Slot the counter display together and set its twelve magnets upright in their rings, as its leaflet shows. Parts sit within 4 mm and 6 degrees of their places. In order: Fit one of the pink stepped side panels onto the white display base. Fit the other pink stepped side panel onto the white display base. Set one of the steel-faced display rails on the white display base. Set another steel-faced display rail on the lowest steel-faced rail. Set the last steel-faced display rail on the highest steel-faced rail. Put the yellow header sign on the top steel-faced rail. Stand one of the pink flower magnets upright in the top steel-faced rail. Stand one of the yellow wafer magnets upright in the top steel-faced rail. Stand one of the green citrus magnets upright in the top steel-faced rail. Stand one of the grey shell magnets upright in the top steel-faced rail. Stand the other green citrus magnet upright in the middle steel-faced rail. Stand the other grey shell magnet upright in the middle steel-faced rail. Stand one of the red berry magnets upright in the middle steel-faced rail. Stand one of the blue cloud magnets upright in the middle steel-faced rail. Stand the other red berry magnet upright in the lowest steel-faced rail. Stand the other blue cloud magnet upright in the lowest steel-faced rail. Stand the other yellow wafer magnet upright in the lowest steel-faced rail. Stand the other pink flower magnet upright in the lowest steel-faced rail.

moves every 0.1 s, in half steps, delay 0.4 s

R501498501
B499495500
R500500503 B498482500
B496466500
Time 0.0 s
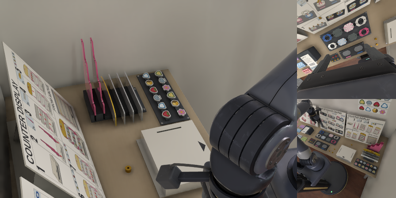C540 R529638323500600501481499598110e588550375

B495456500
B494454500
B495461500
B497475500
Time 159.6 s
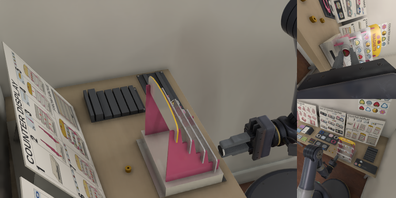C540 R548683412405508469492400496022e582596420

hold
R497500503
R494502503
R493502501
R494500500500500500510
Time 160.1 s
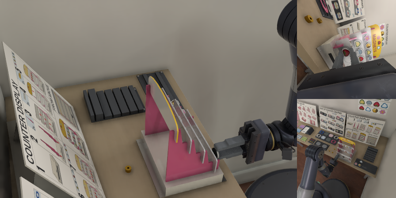C540 R545683411405505469495400497022e581599420

R497500500500500500504
R499500501
hold
R499498501
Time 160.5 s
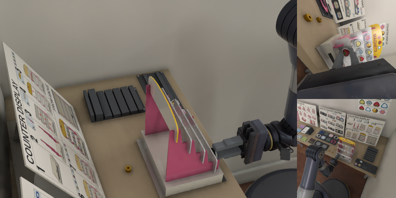C540 R543684411405505469495400497022e581599420

R497498500
R497498500
R497498500
R497498500
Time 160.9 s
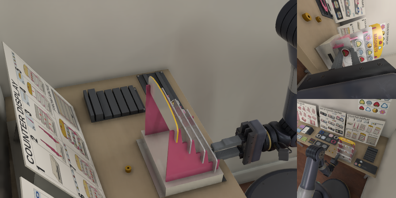C540 R543684411405505469495400497026e580599420

hold
hold
hold
R504500502
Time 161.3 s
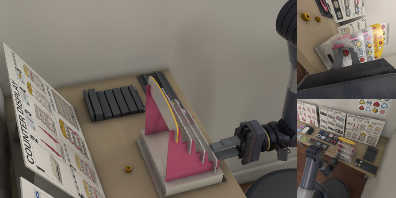C540 R542684410405506469495400497026e581599421

R506500503
R510500505
R513498505
R511498503
hold
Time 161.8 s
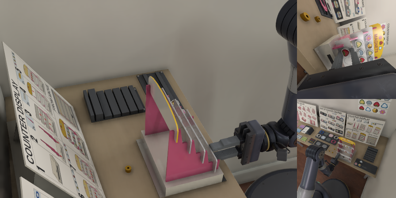C540 R542684410405506469495400497026e581599421

hold
hold
R515496508502500496500
R530494515506500489500
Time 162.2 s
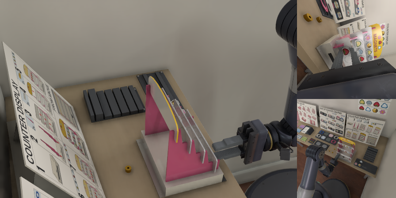C540 R544684411405506469495400497026e581599420

R529492520511502479500
R519490526514502471500
R511490536517504465500
R507490546517506465500
R501492554516510467500
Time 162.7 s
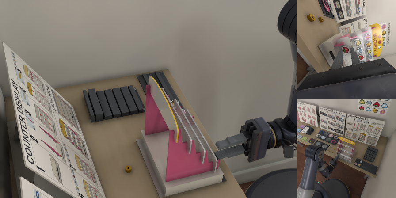C540 R547683412405510469491400495026e582597421

R495494562514512465500
R489494567513512467500
R484496572511512468506
R477498575511512468500
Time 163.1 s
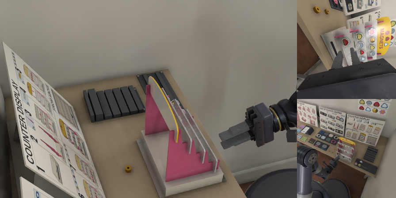C540 R550681419410535474468407485026e592578430

R471500575511512468500
R467502576510512466500
R464504573509512465500
R462506571509508465500
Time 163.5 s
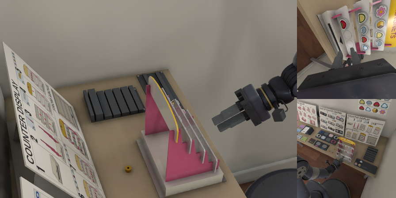C540 R548681433419558486445419480031e605563444

R459506568507506464500
R458510563504502463500
R455512560503500462500
R453514549502498460500
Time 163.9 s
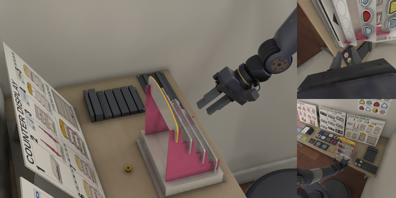C540 R541681449435576497426436480032e611559452

R454516539502496460500
R455520528502492463500
R454520518502490463500
R459520505500488467500
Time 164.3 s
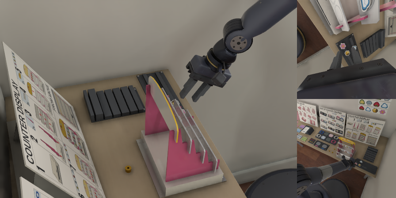C540 R531683463458591501411459480032e605562458

R465520497500488473500
R479522495499492482500
R490524495500496492500
R496516498
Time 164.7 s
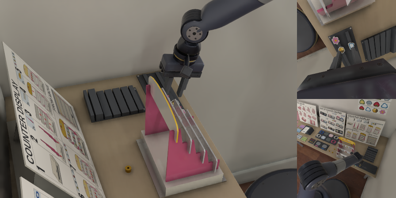C540 R520687469486599501404486475032e591573462

R500504500500500500500
hold
hold
R503512500500502500500
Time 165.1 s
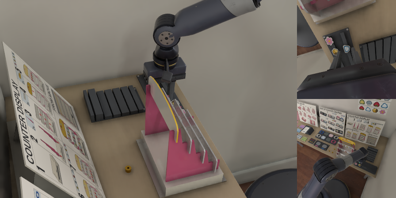C540 R515692468501600500405501469032e582584462

R503522500
R503524500
R500516500
hold
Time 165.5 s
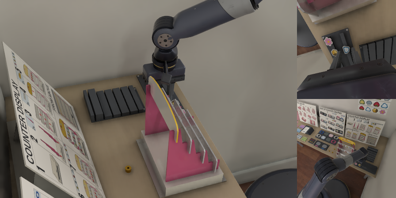C540 R515693468501600500405501469032e582585462

R503502500
R503498500500500500486
hold
hold
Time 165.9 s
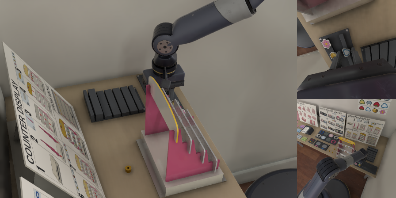C540 R515698468501600500405501469032e580587462

hold
hold
hold
R507476502500502506500
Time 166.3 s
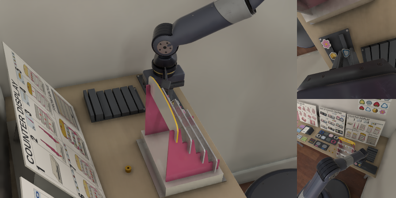C540 R515698468501600500405501469023e580587462

R514456503501504510500
R528454504502506520500
R542466502501508531500
R551470494503508538500
R550474484503506538500
R549476474501504537500
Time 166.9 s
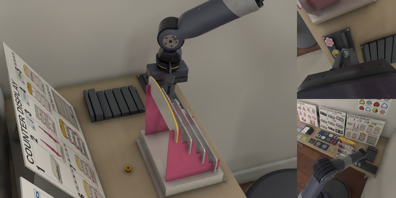C540 R516693469497600500404498471023e583583462

R548478467500502538500
R546482458498498540500
R543486452497496538500
R542486448494494538500
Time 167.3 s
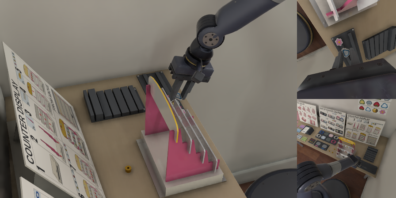C540 R527686466469595503408470476023e597568460

R539488442493494536500
R537490436491492535500
R533494435490490534500
R528496436487488533500
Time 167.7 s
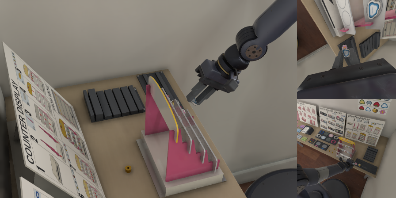C540 R537683457443582501420445475023e608560456

R524496437486488532500
R518498440486488532500
R514500441486488532500
R508502447483488532500
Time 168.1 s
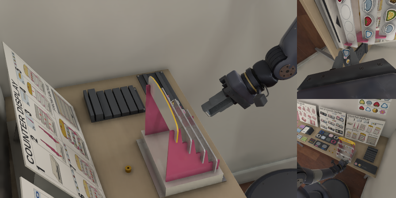C540 R544681444424565492438425475023e608561451

R504502451482490533500
R498504459480492535500
R492504467480494535500
R487504477482496533500
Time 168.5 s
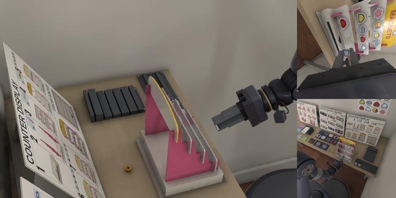C540 R548681431413544480460411480023e597569443

R485506484485498528500
R479506489489500518500
R475504490494500508500
R482502495
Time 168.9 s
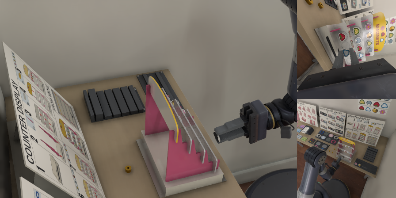C540 R547682422406519470483402491023e582587435

hold
hold
hold
R499500501501500501500
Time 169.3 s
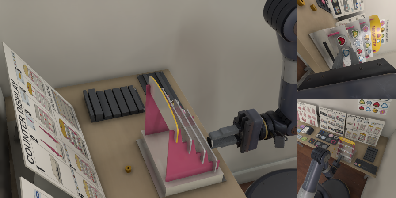C540 R542683419405506469495400498023e576599431

R494500500
R493500498
R494500500500500500510
R497500500500500500503
hold
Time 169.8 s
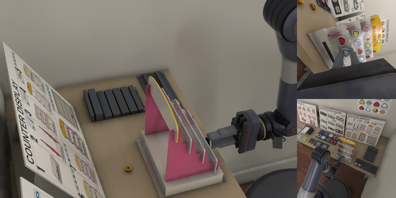C540 R541683419405506469495400497023e576599432

R500500500
R499500501
R497500500
R497498500
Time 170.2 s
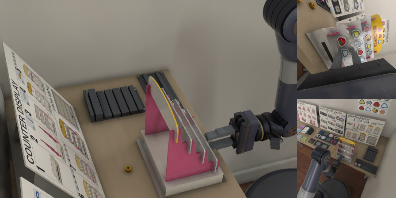C540 R540684419405506469495400497025e576599432

R497498500
hold
R500498500
R500498500
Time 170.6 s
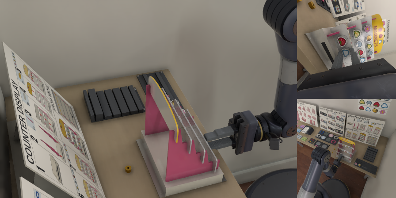C540 R539684419405506469495400497026e576599432

hold
hold
R501498501
R506500503
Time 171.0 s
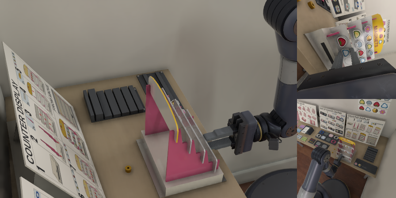C540 R539684419405506469495400497026e576599432

R510498505
R514498506
R511498503
hold
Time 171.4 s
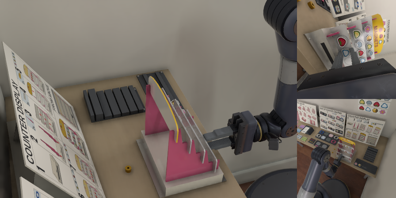C540 R539684419405506469495400497026e577599431

hold
hold
R517498509502500496500
R530494515506500489500
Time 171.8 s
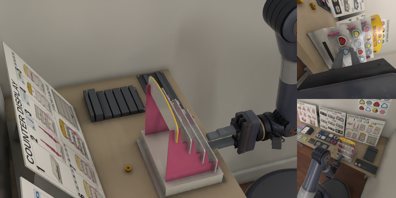C540 R541684419405506469495400497026e576599431

R529492520511502479500
R519490523517504471500
R513490532520504468500
R510490540520506468500
R504492548520508468500
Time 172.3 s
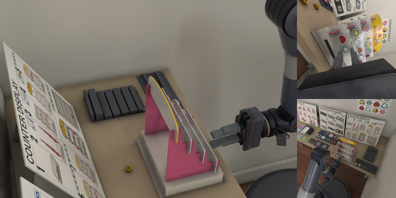C540 R545683421406512469489401494026e577597432

R498492557520510468500
R492496562517510468500
R489496565515512470507
R484498566513512469500
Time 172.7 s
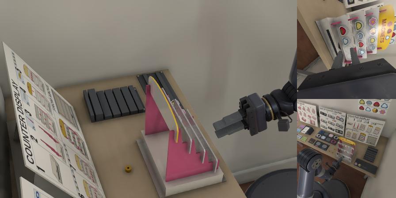C540 R547681429410538477466408481026e588578439

R480500567511512468500
R476502568513512467500
R474504567511510465500
R472506564507508464500
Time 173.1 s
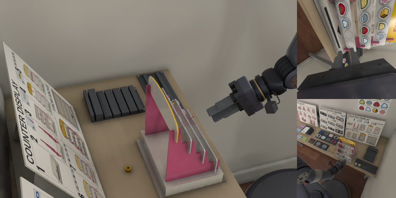C540 R545681442420559489445421474026e603564448

R469508561507506464500
R469512558506506462500
R471512551502504460500
R473514544499500460500
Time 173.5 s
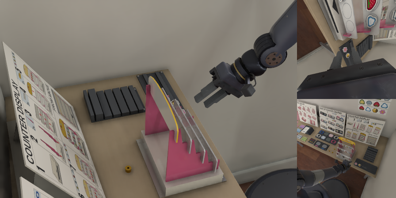C540 R541681454434575499427437473033e610559455

R473516533500498462500
R475518523500496462500
R475520517497494462500
R480520508496494466500
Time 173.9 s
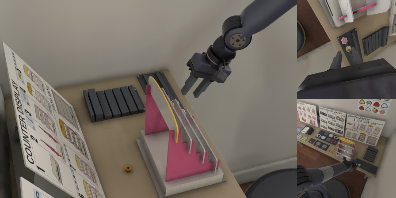C540 R533684467461592504410463475033e606561459

R484518501497494473500
R492522497499494482500
R496526498499496490500
R500516500
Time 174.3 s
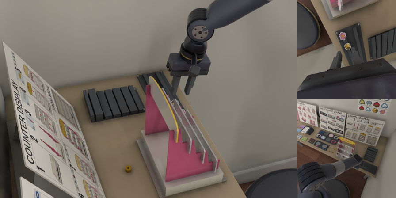C540 R527688472489599501405489472033e595570463

hold
R503498500
hold
hold
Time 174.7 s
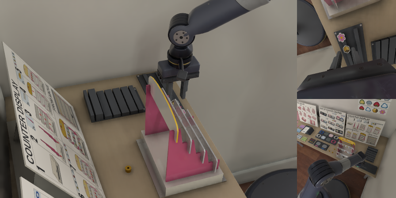C540 R525693472501600500405501468033e587578464

hold
R501510499
R501522499
R501524499
R503518500
hold
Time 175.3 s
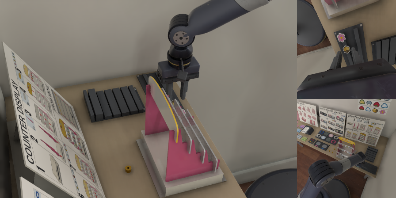C540 R525693472501600500405501468033e587578464

hold
R500498500
R500498500500500500486
hold
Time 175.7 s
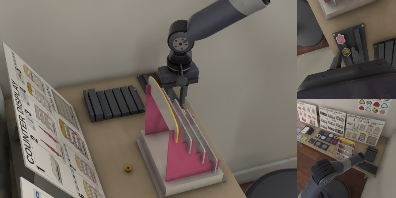C540 R525697471501600500405501468033e585581464

hold
hold
hold
R503500500500500500495
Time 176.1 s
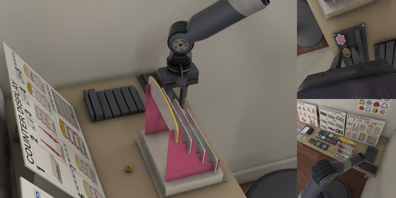C540 R525698471501600500405501468028e585581464

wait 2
R504478502501500504500
R507458502501502510500
R514454501503502521500
R521466500504504531500
R526472493505504538500
R528474486505502538500
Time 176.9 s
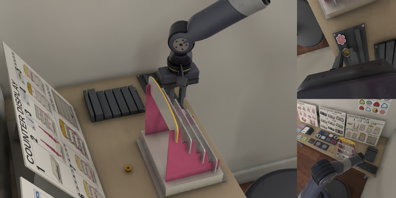C540 R525696471500600500405500468022e586580464

R529476479503500538500
R529480473500498538500
R530482464500496538500
R529484460498496540500
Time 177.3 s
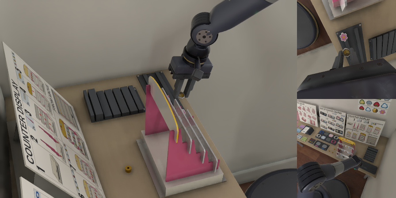C540 R529688471478598504406480471022e597568462

R529486455495494539500
R526488449493492536500
R525490444489490535500
R524492443487490533500
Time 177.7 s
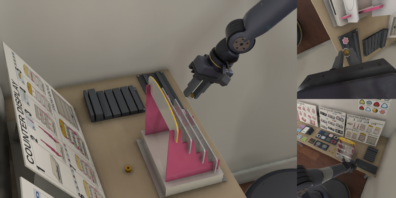C540 R535684465452588504416455469022e607561459

R519494444486490532500
R518496446484490533500
R514498447482490533500
R509500451480490532500
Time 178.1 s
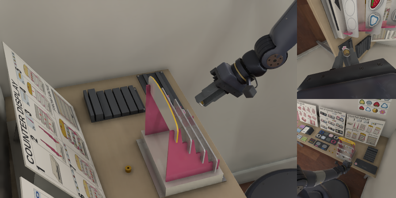C540 R541682454429571497433433468022e608560456

R503502453479490530500
R499504457477492532500
R494504464479494533500
R490504471479494533500
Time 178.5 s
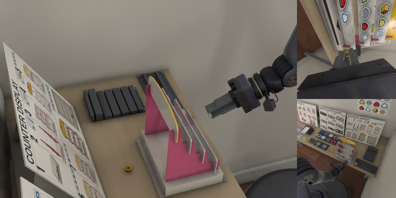C540 R545681442415551485454415473022e598567451

R488506478479496530500
R484506485482498525500
R479506489489498518500
R476504492
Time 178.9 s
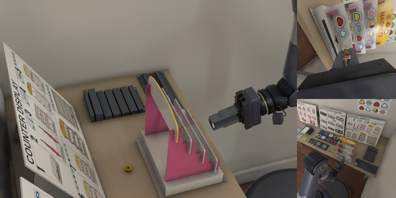C540 R545681433407527474476404485022e583583447

R485502495
R494500500499500501500
hold
R500498500500500500500
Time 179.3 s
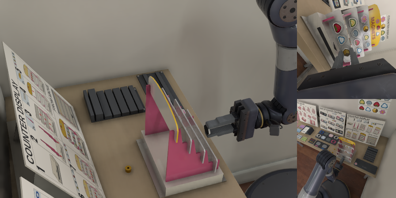C540 R541683429405507469494400497022e574598444

hold
hold
R499500501
R496500498
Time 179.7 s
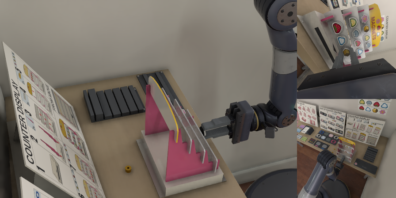C540 R539683428405505469496400498022e574599444

R493502498
R494502497500500500510
R497500500500500500504
hold
